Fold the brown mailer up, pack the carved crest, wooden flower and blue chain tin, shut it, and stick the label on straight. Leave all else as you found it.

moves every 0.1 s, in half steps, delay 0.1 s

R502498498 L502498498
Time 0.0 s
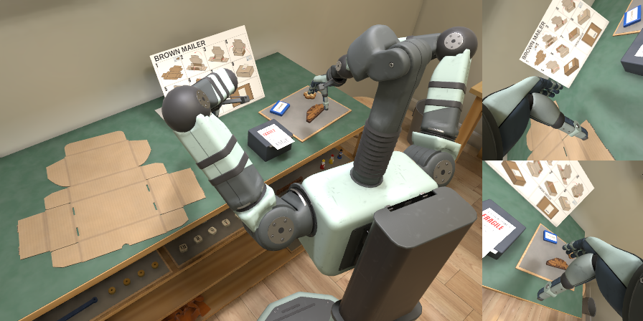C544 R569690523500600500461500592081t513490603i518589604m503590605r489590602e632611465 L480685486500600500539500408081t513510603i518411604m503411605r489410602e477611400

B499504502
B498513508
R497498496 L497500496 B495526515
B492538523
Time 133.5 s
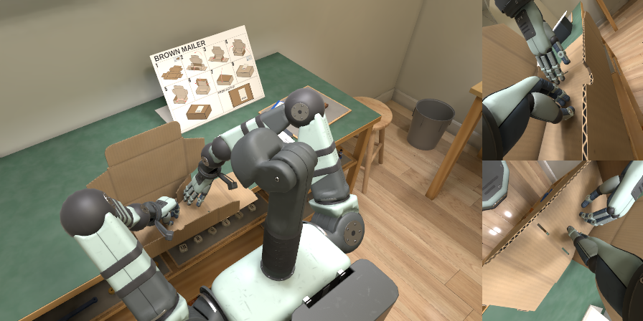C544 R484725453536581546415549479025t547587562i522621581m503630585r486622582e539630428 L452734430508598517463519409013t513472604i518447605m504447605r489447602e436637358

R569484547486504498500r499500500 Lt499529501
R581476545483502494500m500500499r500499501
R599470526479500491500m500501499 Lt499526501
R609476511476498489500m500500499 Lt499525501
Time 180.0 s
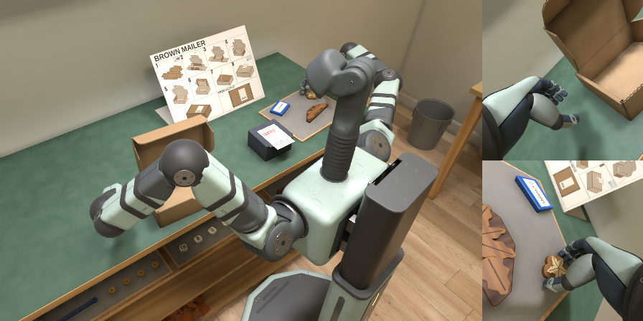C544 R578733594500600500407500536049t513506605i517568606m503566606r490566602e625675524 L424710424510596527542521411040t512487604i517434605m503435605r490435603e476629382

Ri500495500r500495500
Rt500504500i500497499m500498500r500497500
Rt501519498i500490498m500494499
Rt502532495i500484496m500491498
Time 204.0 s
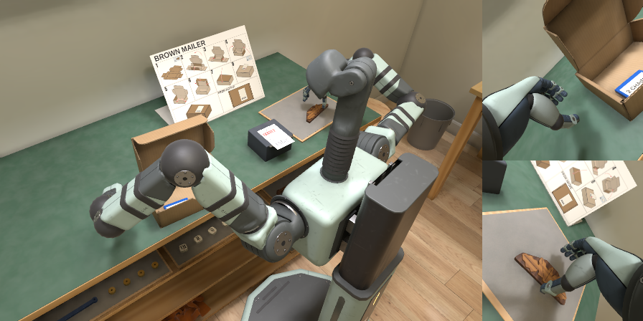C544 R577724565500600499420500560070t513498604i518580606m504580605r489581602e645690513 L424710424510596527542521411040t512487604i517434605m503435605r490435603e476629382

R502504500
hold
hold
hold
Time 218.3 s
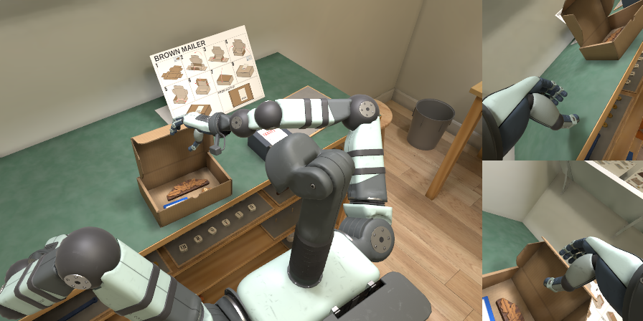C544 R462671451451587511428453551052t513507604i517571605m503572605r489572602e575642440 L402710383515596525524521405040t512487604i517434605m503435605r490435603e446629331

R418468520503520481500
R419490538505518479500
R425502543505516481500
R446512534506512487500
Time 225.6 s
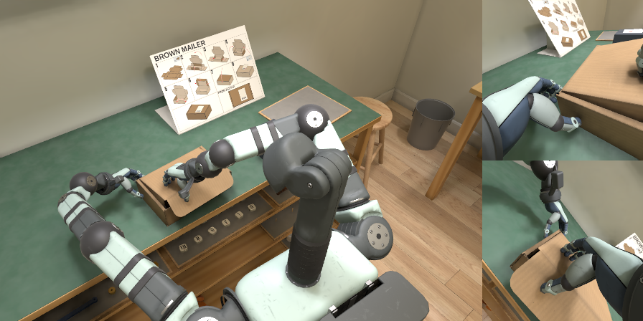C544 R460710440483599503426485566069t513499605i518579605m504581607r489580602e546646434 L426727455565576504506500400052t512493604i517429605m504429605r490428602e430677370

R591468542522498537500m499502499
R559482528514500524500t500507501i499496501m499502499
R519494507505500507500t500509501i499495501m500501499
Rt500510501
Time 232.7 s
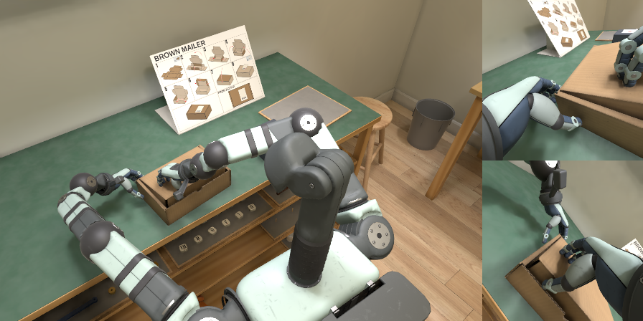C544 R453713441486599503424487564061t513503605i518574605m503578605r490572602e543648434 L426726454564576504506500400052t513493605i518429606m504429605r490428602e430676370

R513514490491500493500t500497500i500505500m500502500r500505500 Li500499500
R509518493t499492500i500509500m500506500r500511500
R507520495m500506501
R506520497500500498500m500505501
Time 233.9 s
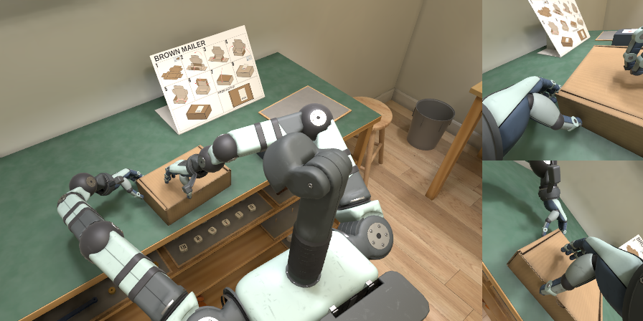C544 R460710443484599501423487562076t512496605i518582605m503587606r490583602e552647439 L426727454565576504506500400052t513493605i518428606m504429605r490428602e430676370

R578474549519492534500
R542488524509496519500
hold
hold
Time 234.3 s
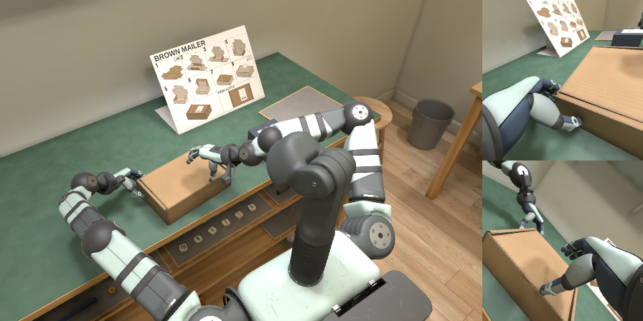C544 R474704454461592511425462555074t512496605i518582605m503583606r490583602e577652447 L427726455564577504506500400052t513493605i518428606m504429605r490428602e430676370

hold
hold
hold
Ri499501500m500495499r500499500
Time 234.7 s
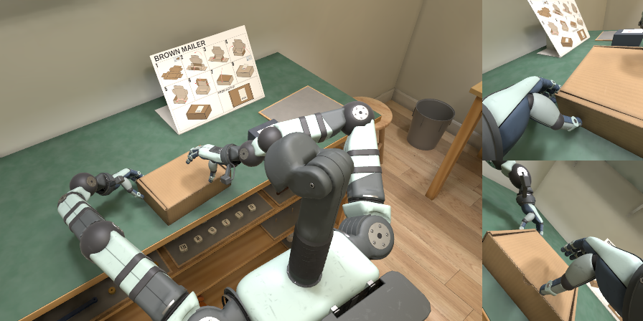C544 R474705453461592511425462555074t512496605i518582605m503583606r490583602e577652447 L427726455564576504506500400052t513493605i518428606m504429605r490428602e430676370

Rt500498500i498503500m500479494r500486499
Rt500495499i496505499m501461479r500463487
Rt500494499i496505499m501461464r501454467
Rm501474463r502466456
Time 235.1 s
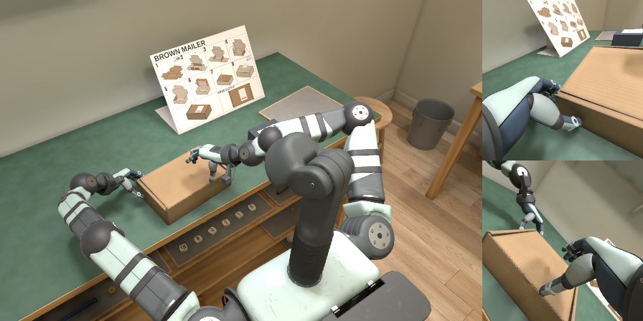C544 R474705453461592510425462555068t512494604i516586605m504562600r490568601e577652447 L427726455564576504506500400052t513493605i518428606m504429605r490428602e430676370

Ri498502499m500491478
Rm501498491
Rm500499497r500500494
hold
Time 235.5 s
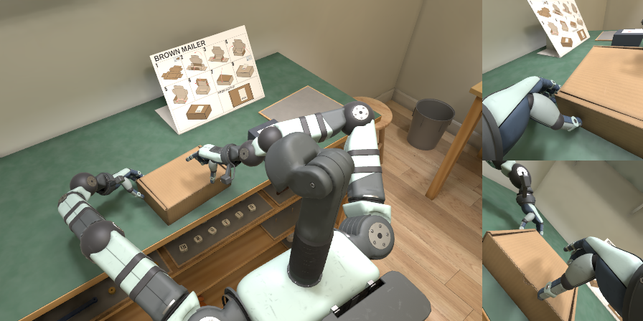C544 R474705454461592510425462555060t512490603i513589604m505537565r491534558e577652447 L427726455564576504506500400052t513493605i518428606m504429605r490428602e430676370

hold
hold
R545494516505504505500t500507501i500492501 L482494486
R588488534508508511500t500511501i500489501 L458488476
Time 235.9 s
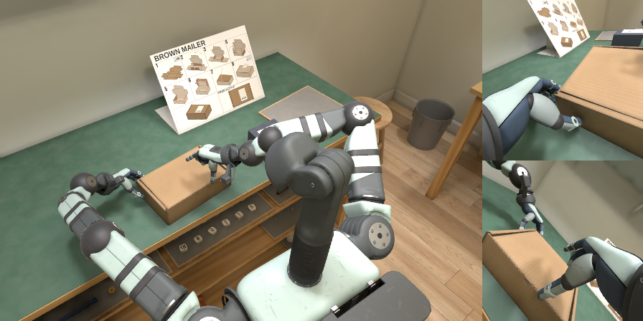C544 R475704454461592511426462555060t512490603i513588604m505536563r491534555e577652447 L426726454564576504506500400052t513493605i518428606m504429605r490428602e430676370

R609486541510510515500t500513501i500487501 L451486471
R609488543510510515500t500512500i500489500 L456482472501502504500t500501500m500502500r500502500e486536490
R605488542510510515500t500512500i500489500 L478468471507510519500t500498500i500504500m500505500r500505500e497482490
R605488542510510515500t500512500i500489500 L502450469515518536500e510412488
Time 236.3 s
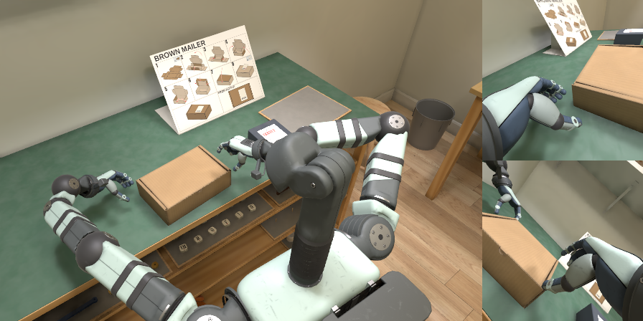C544 R497702463453586520434451557038t512504604i513573605m505536563r491534555e601660446 L416723449562578503505501400052t513493605i518428606m504429605r490428602e427682367

R607486541510510515500t500512500i500488500 L516440469519522546500m500505500r500505500e531376490
R611488541508510515500t500503500i500496500m500500499 L520440471519524548500t500497500i500504500m500505500r500505500e548382495
R607488541508510515500t501513498i501487498m501500498r500500498 L534446485519524546500i500505500m500505500r500505500e562400509
R605488544510510515500t500498500i500499500m500501500r501500500 L549452503518526544500t500497500i500505500m500505500r500505500
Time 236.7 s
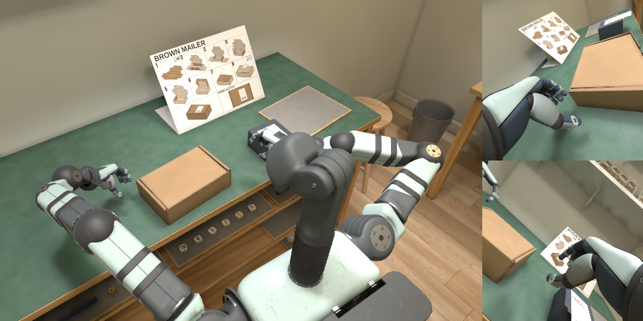C544 R519699473446579530445440558022t512515605i513563605m505536562r491534555e626677437 L418712444534594507486513402044t513491605i518433606m504436605r490435602e433659364

R605488544510510513500t500501500i500498500r500500501 L568460523518528542500t500497500i500506500m500505500r500504500
R607488543510512515500t500499501i500501501r500500501 L578466533518528540500t500496500i500506500m500505500r500504500
R603488540510512515500t501513497i501488497m500500499r500500499 L550480521510516525500t500496500i500507500m500505500r500504500
R596488537508510513500t500501500i499500500m500499500r501500500 L517494506503506510500t500495500i500507500m500505500r500504500
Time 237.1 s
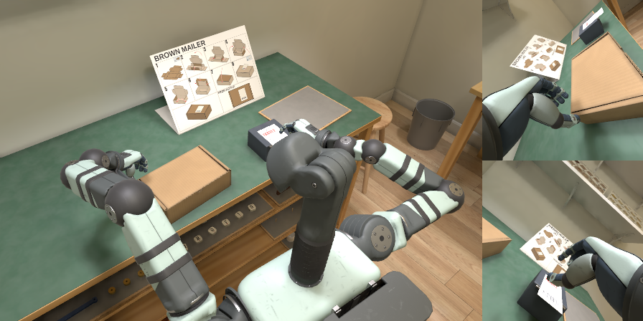C544 R541697483440570539456431557018t513518605i513559605m505537562r491534555e640697421 L432704449508598515463517409034t513487605i518440606m504442605r490440602e451643369

R557492520505506507500t500499500r500500501 Lt500494500i500507500m500505500r500504500
R517496506m500500501r500500501 Lt500494500i500507500m500505500r500504500
Ri500503501 L500500498t500493500i500507500m500505500r500504500
Lt500493500i500507500m500505500r500504500
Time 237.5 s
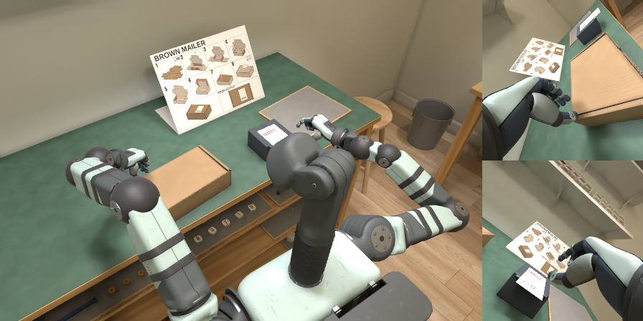C544 R551696487439566544462427556016t513519604i512559605m505536562r492534556e643705412 L432704449506599516462517409021t513481605i518448606m504447605r490445602e453642370

Lt500493500i500507500m500505500r500504500
Lt500493499i500507499m500505500r500504500
R497498496 L497498496t500493499m500505500r500504500
R495496497 L495498497t500494500m500505500r500504500
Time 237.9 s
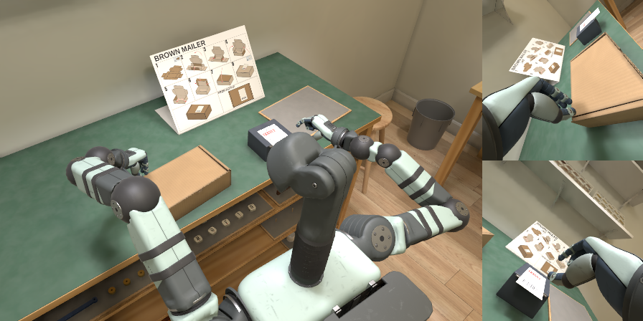C544 R552696487439566544462427557017t513519604i513560606m505536563r492534556e643705412 L432704450506599516462517409006t513473605i518456606m504453606r490449602e453642370

Lt500495500m500504500r500504500
Lt500496500r500504500
R499498496 Lt500494500r500504500
Lt500495498i500502499m500502499r500504500
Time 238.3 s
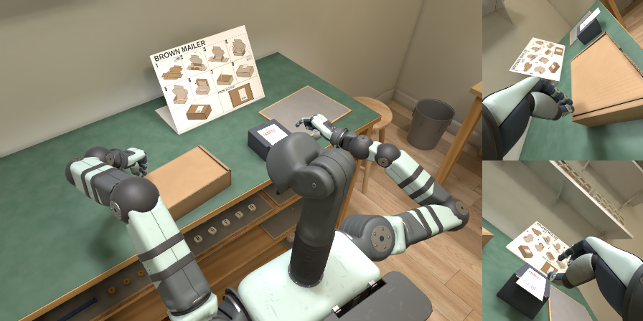C544 R551695487439566544462427557017t513519604i513560606m505536563r492534556e643705412 L432704449507599516462517409000t513468605i518458605m504458606r490454602e453642370

R496516499503504495500 Lt501484493i499509496m500505497
R488548502508512489500 Lt502481491i499512495m500506497r500502500
R482570505510520486500 Lt501490497i499507498m500502499
R481576507512522484500 Lt501498500i499503499m500500501
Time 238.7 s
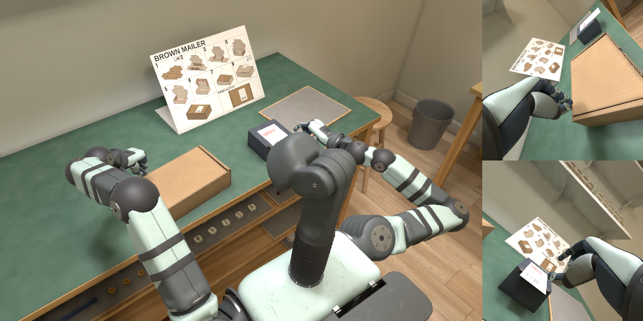C544 R550702488445567549461427556017t513519604i513560606m505536563r492534556e643705412 L432704449506599516462517409000t512463603i519458605m503460604r490457602e453642370

R481568511510518486500t500503500i500496500 Lt500499500i498502499m501500500
R480552517507514489500i500496499 Lt500498499m500500499
R479536521505508493500t500507499i500492498m500500498r500500498 Lt501497499i500501500m500500499
R479520525t500502500i500498500m501500500r500500499 Lt501496498
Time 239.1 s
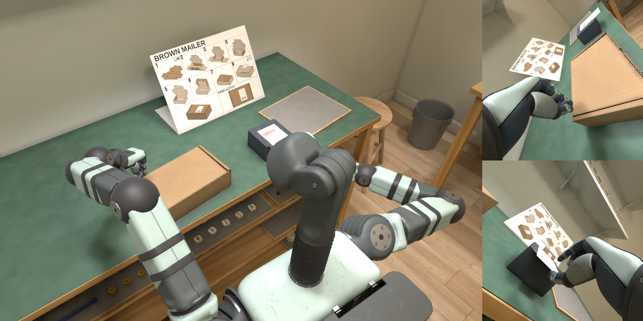C544 R546716491458568559461427556013t513521604i513557605m505536563r492534556e642702416 L432704450506599516462517409000t512466605i518460605m504459605r490458602e453642370

R480508527t500501500i500499500m501500500 Lm500501500
R481500525t500504499i500496499m500500499r500500499 Lm500501500
R486498518t500499500i499500500m499500500r500500501
R493496507t500499501i500502501
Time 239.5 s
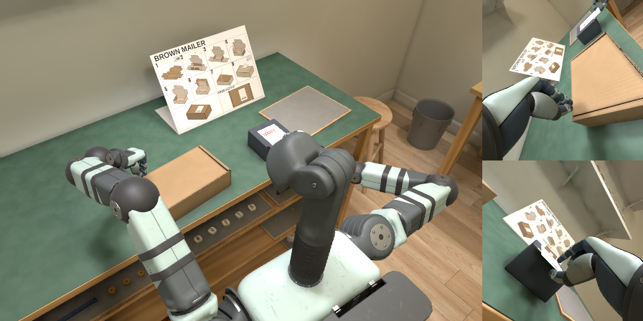C544 R542718497458568560461427556008t513525604i513553604m506536561r492534554e638695425 L432704450506599516462517409000t512466604i518458605m504459605r490458602e453642370

Rt500498501m500500501
hold
Rt500503500i500497500
Rt500506500i500494500
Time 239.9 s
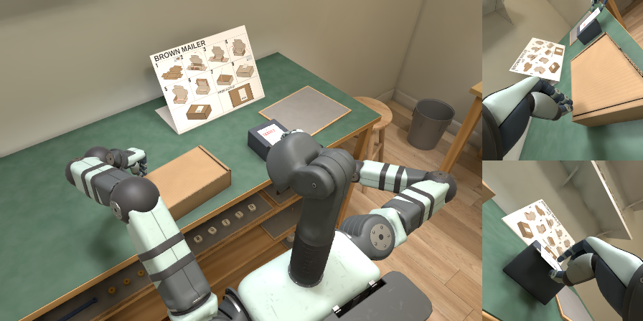C544 R541717498458568560461427556011t513523605i513556606m505536562r492534555e637694426 L432704449506599516462517409000t512466604i518458605m504459605r490458602e453642370

Ri500494500
Rt500505500i501494500
Rt500505500i501493500
Rt500505500i501494500
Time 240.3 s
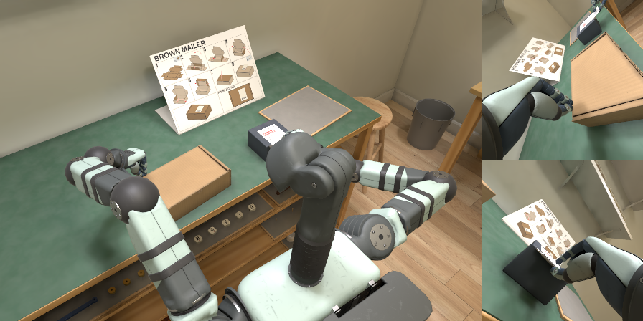C544 R541717498458568560461427556001t513529605i513549606m505536562r492534555e637694426 L432704450506599516462517409000t512466604i518458605m504459605r490458602e453642370

Rt500505500i501494499
Rt500505500i500497499
Rt500504499i501493498
Rt500507497i501490497m500500498r500500498
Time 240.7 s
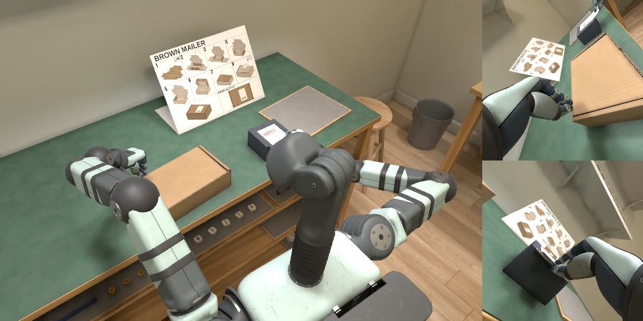C544 R541717498458568560461427556000t513532605i514546606m505536562r492534555e637694426 L432704449506599516462517409000t512466604i518458605m504459605r490458602e453642370

Ri502489496m500500497
Rt501508497i502488496r500500497
Ri502490496m500500497
Rm500500497r500500498
Rr500500498
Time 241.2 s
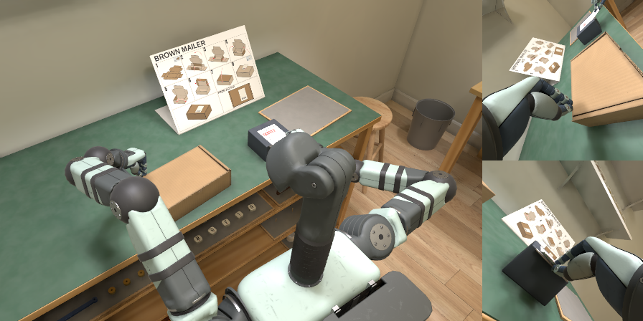C544 R541717498458568560461426556000t513533604i514544606m505536559r492534553e637694427 L432704450507599516462517409000t512466604i518458605m504459605r490458602e453642370

R498496498
R496490501m500500498r500500498
R495480505
R491474507
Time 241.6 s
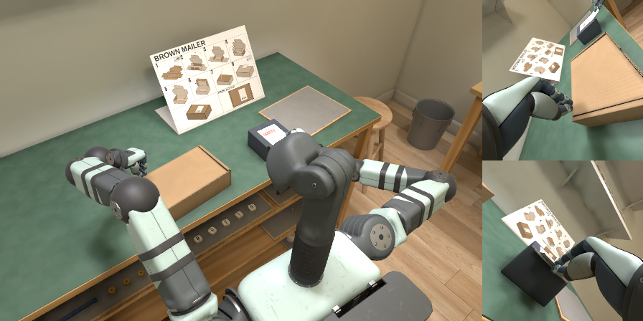C544 R541716499458568560461427556000t513532605i515542605m505537556r492534551e636693427 L432704449506599516462517409000t512466604i518458605m504459605r490458602e453642370

R491466509i501495498m500501498r500501499
R491462507
R495454505
R496448503
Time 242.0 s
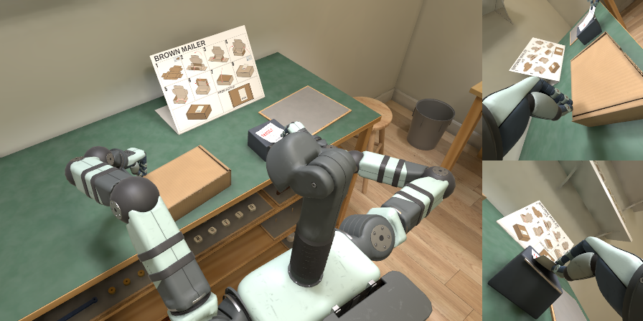C544 R539710501458568560461427556000t513532605i515540605m505537554r492535549e635691428 L432704450507599516462517409000t512466604i518458605m504459605r490458602e453642370

R499440496t501509497r500501499
R504432483
R490440469
R462458461503498504500
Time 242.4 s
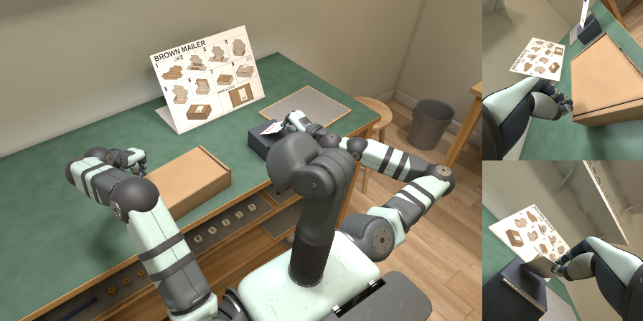C544 R539699500458568560461427556000t513532605i515540605m505538554r492535548e635690429 L432704450507599516462517409000t512466604i518458605m504459605r490458602e453642370

R433478455507496505500
R412494452509496505500
R402502447509494507500
R397504446509494507500e417442558
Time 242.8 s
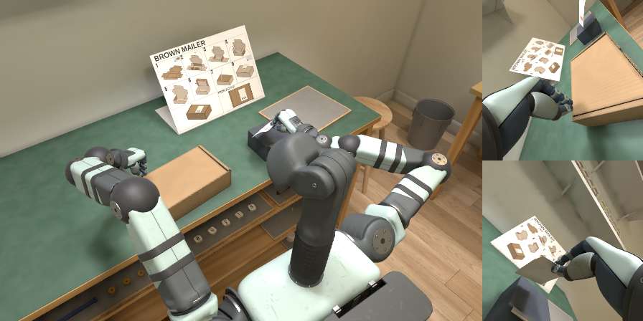C544 R527693492455564562462423552000t513532605i515540605m505538554r492536548e630680434 L432704449506599516462517409000t512466604i518458605m504459605r490458602e453642370

R400502448509494507500e405454558
R397502446509494507500t502509497e391462558
R400500450509496507500
R400502448507496507500
